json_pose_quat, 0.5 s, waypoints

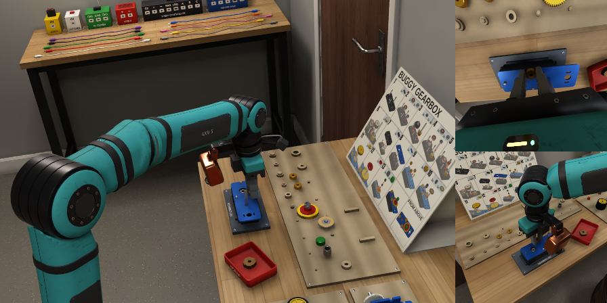R 672 -137 64, 0 0 -100, -81 -58 0, 20. Camera -428 -597 928, 77 36 -53, 37 -93 -10
{"arm": {"position": [0.672, -0.137, 0.064], "rotation": [0.001, -0.890, 0.457, 0.000], "gripper": 0.020}}

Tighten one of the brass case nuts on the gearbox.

{"arm": {"position": [0.672, -0.137, 0.063], "rotation": [0.000, -0.474, 0.880, 0.001], "gripper": 0.000}}
